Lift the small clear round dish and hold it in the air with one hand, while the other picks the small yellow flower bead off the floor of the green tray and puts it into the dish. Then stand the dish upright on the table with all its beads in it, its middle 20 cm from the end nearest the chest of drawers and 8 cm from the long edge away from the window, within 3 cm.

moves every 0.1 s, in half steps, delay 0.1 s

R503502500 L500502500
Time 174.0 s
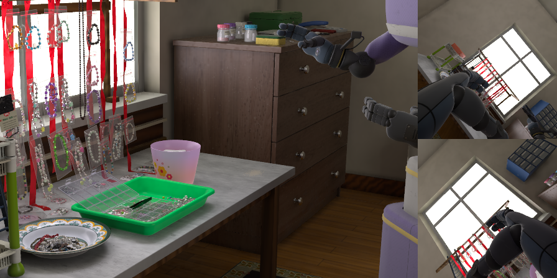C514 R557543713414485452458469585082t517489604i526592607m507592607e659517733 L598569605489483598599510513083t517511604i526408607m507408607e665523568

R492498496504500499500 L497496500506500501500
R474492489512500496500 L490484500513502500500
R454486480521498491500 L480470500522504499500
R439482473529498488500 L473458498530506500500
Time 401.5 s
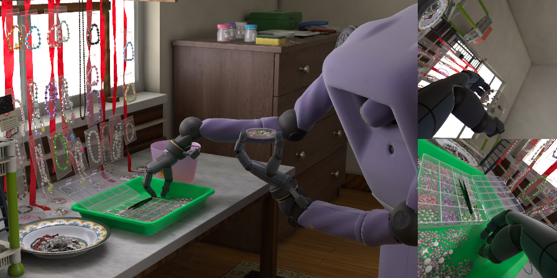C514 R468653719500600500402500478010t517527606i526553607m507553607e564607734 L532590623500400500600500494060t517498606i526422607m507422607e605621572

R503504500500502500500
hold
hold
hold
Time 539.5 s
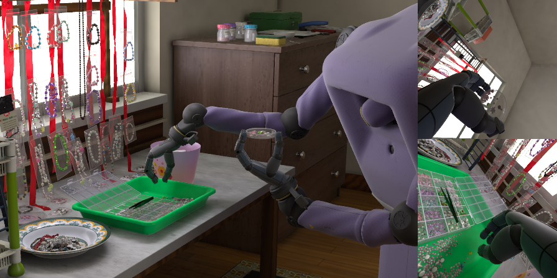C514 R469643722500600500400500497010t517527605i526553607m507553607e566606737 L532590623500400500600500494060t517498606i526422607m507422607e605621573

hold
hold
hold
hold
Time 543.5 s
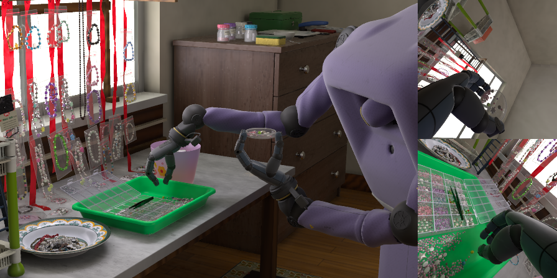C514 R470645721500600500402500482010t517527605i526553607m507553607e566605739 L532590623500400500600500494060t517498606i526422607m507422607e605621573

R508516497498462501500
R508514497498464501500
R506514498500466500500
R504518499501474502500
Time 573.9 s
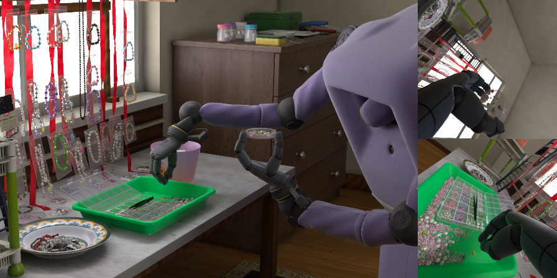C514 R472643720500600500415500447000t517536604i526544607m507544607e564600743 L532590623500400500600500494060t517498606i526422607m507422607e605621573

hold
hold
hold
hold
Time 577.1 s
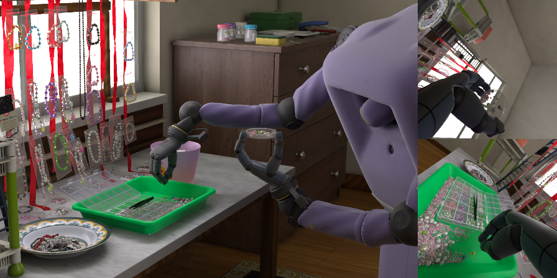C514 R472643720500600500415500447000t517536604i526544607m507544607e564600743 L532590623500400500600500494060t517498606i526422607m507422607e605621573

hold
hold
hold
hold
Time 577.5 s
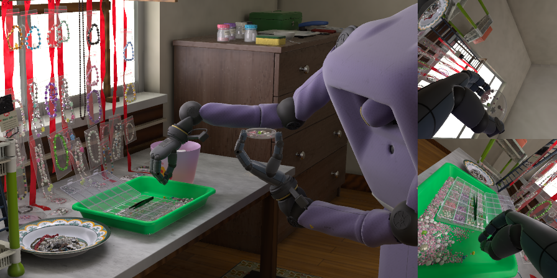C514 R472643720500600500415500447000t517536604i526544607m507544607e564600743 L532590623500400500600500494060t517498606i526422607m507422607e605621573

hold
hold
hold
R502500499500526500500
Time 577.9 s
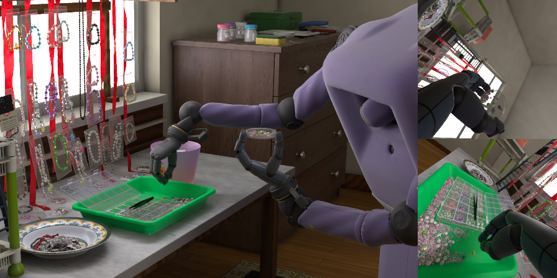C514 R472643720500600500415500447000t517536604i526544607m507544607e564600743 L532590623500400500600500494060t517498606i526422607m507422607e605621573

R502500499500554500500t500499500i500502500m500500499
R502500499500572500500t500493501i500507501m500505500e522532476
R502500499500582500500t500489501i500510501m500508500
R502500499500592500500i500509501m500507500
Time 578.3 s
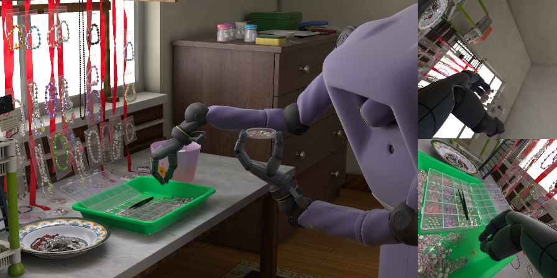C514 R472643720500600500401500485000t517533604i526547607m507547607e567604741 L532590623500400500600500494060t517498606i526422607m507422607e605621573

R500500500500600500500i500506500
R500500503500588500500t500502500i500495500m500494499
R498498507500562500500i500495500m500494500
R498498511502540499500i500495500m500494500
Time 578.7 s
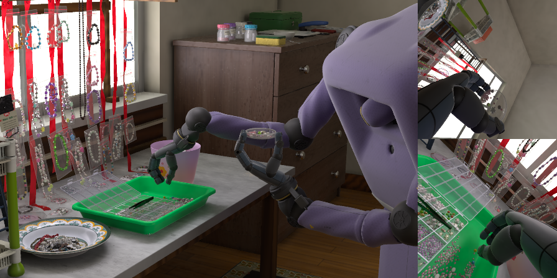C514 R472643721499600500412500548008t517527605i526551607m507551607e567612728 L532590623500400500600500494060t517498606i526422607m507422607e605621573

R497500512502534499500i500496500m500495500
R497500510500526500500t500502501
R500500503t500502501i500497500
Rt500503501
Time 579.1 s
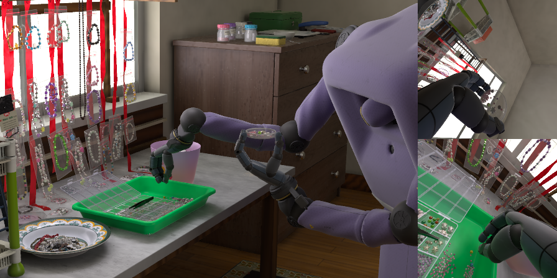C514 R471643723500600500425500566000t517530605i526545607m507545607e564613723 L532590623500400500600500494060t517498606i526422607m507422607e605621573

Rt500505500
Rt500503500
Rt500505498i500498498m500498498
Rt500507497i500496498m500496498
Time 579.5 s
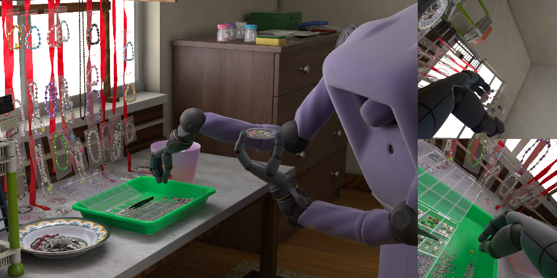C514 R471643723500600500425500566000t517533606i526544607m507544607e564613722 L532590623500400500600500494060t517498606i526422607m507422607e605621573

Rt500507497
Rt500502499i500499499m500499499
hold
hold
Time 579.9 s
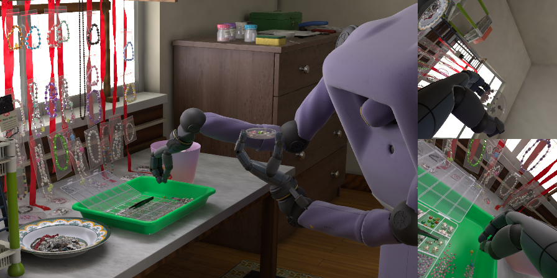C514 R471643723500600500425500566000t517534605i526543606m507543606e564613722 L532590623500400500600500494060t517498606i526422607m507422607e605621573

hold
hold
hold
hold
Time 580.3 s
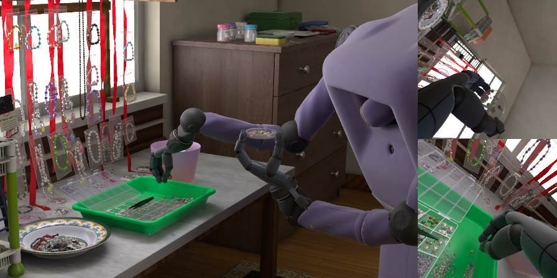C514 R471643723500600500425500566000t517534605i526544606m507544606e564613722 L532590623500400500600500494060t517498606i526422607m507422607e605621573

hold
hold
hold
hold
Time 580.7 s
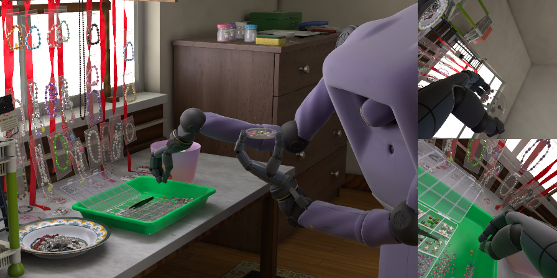C514 R471643723500600500425500566000t517534605i526544606m507544606e564613722 L532590623500400500600500494060t517498606i526422607m507422607e605621573

hold
hold
hold
hold
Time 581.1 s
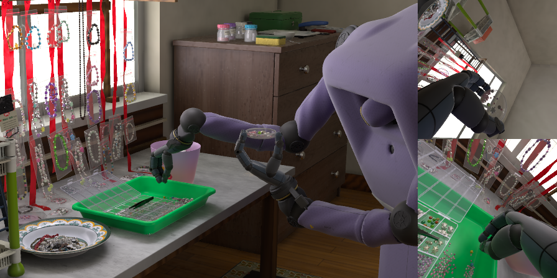C514 R471643723500600500425500566000t517534605i526544606m507544606e564613722 L532590623500400500600500494060t517498606i526422607m507422607e605621573

hold
hold
hold
hold
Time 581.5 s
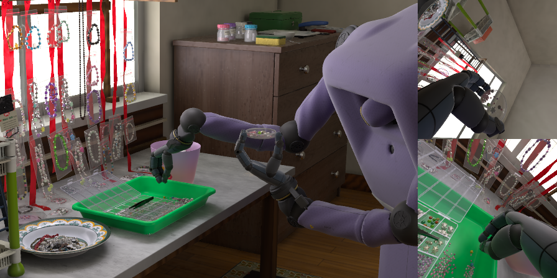C514 R471643723500600500425500566000t517534605i526544606m507544606e564613722 L532590623500400500600500494060t517498606i526422607m507422607e605621573

hold
hold
hold
hold
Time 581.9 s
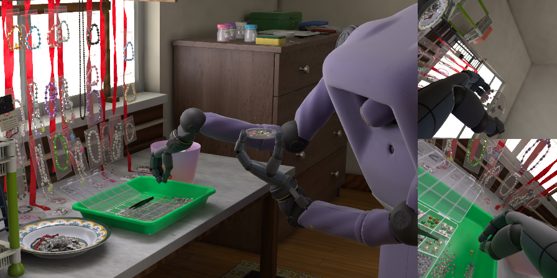C514 R471643723500600500425500566000t517534605i526544606m507544606e564613722 L532590623500400500600500494060t517498606i526422607m507422607e605621573

hold
hold
hold
hold
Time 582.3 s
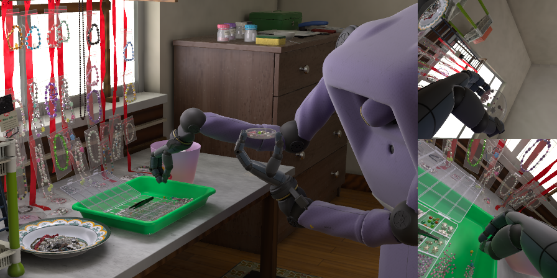C514 R471643723500600500425500566000t517534605i526544606m507544606e564613722 L532590623500400500600500494060t517498606i526422607m507422607e605621573

hold
hold
hold
hold
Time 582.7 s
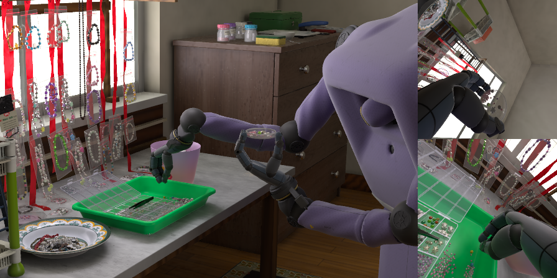C514 R471643723500600500425500566000t517534605i526544606m507544606e564613722 L532590623500400500600500494060t517498606i526422607m507422607e605621573

hold
hold
hold
hold
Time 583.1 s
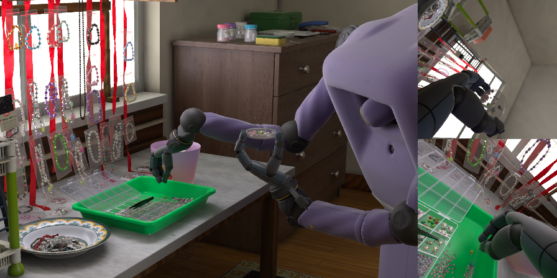C514 R471643723500600500425500566000t517534605i526544606m507544606e564613722 L532590623500400500600500494060t517498606i526422607m507422607e605621573

hold
hold
hold
hold
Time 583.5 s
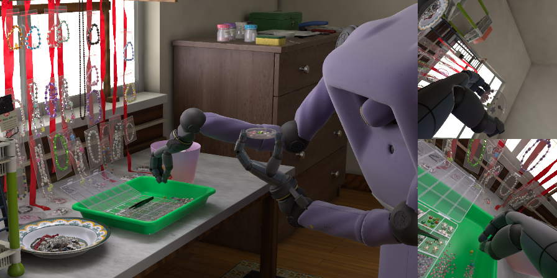C514 R471643723500600500425500566000t517534605i526544606m507544606e564613722 L532590623500400500600500494060t517498606i526422607m507422607e605621573

hold
hold
hold
hold
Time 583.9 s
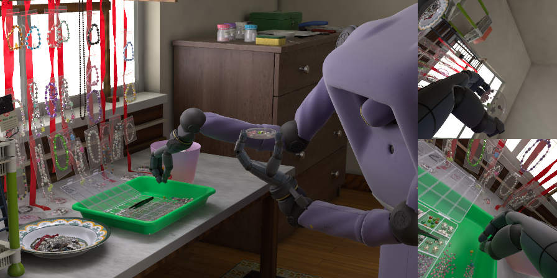C514 R471643723500600500425500566000t517534605i526544606m507544606e564613722 L532590623500400500600500494060t517498606i526422607m507422607e605621573

hold
hold
hold
hold
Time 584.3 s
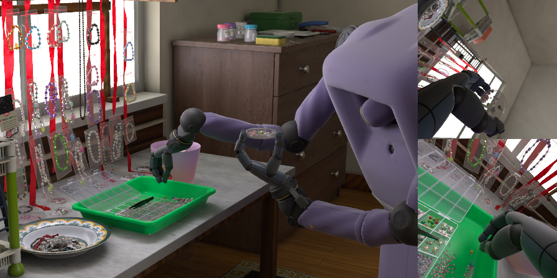C514 R471643723500600500425500566000t517534605i526544606m507544606e564613722 L532590623500400500600500494060t517498606i526422607m507422607e605621573

hold
hold
hold
hold
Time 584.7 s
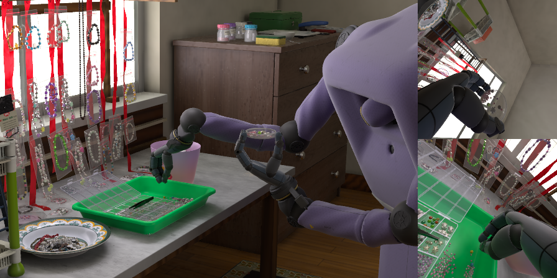C514 R471643723500600500425500566000t517534605i526544606m507544606e564613722 L532590623500400500600500494060t517498606i526422607m507422607e605621573

hold
hold
hold
hold
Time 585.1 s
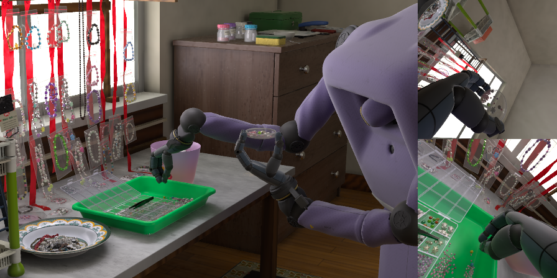C514 R471643723500600500425500566000t517534605i526544606m507544606e564613722 L532590623500400500600500494060t517498606i526422607m507422607e605621573

hold
hold
hold
Rt500502500i500499500m500499500
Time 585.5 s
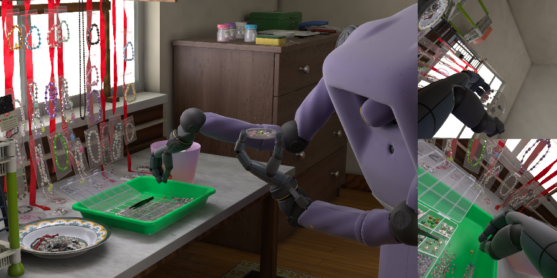C514 R471643723500600500425500566000t517534605i526544606m507544606e564613722 L532590623500400500600500494060t517498606i526422607m507422607e605621573

Rt500498500i500504500m500504500
Rt500494501i500508501m500508501
Rt500493501i500509501m500509501
hold
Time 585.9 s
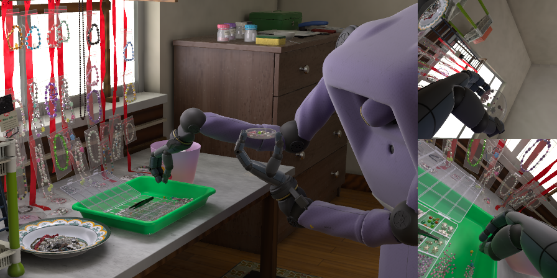C514 R471643723500600500425500566000t517533605i526547606m507547606e564613722 L532590623500400500600500494060t517498606i526422607m507422607e605621573

Rt500497500i500503500m500503500
hold
hold
Rt500504499i500498499m500498499
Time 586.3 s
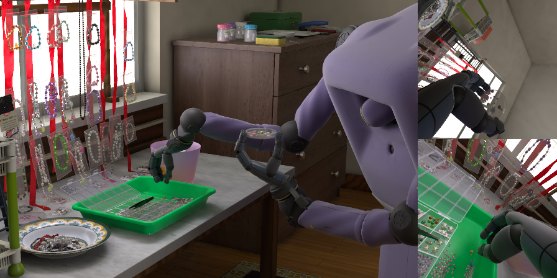C514 R471643723500600500425500566010t517527606i526553607m507553607e564613722 L532590623500400500600500494060t517498606i526422607m507422607e605621573

Rt501508498i500496499m500496499
Rt500502500i500499500m500499500
Rt500503499i500499499m500499499
Rt500499501i500499501m500499501
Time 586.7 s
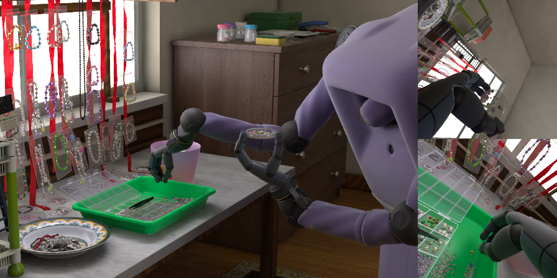C514 R471643723500600500425500566003t517532605i526551606m507551606e564613722 L532590623500400500600500494060t517498606i526422607m507422607e605621573

Rt500501500i500499500m500499500
Rt500504499i500497500m500497500
Rt500498500i500501500m500501500
Rt500502500i500499500m500499500
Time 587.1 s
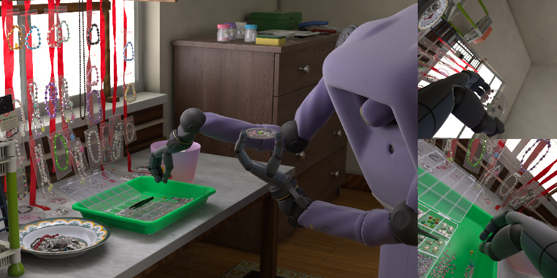C514 R471643723500600500425500566000t517533605i526549606m507549606e564613722 L532590623500400500600500494060t517498606i526422607m507422607e605621573

Rt500497501i500501500m500501500
Rt500502500i500498500m500498500
Rt500505498i500496499m500496499
hold
